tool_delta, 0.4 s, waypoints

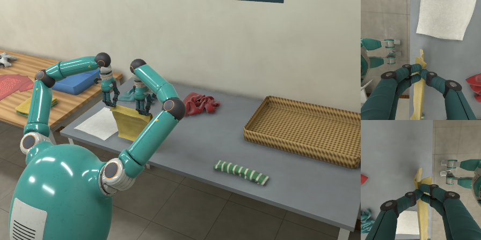R -250 910 1423, -1 100 1, -49 0 -87, 0, tips 0 -5 143, 12 6 144, -12 6 145. L -420 908 1521, 0 100 0, 49 0 87, 0, tips 0 6 143, 12 -7 144, -12 -7 144. Base. Camera 1153, -5 56 82, 100 10 0

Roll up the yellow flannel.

R500500500t500518490i500486493m500484492 L500500500t500483490i500514493m500513494 B500500500
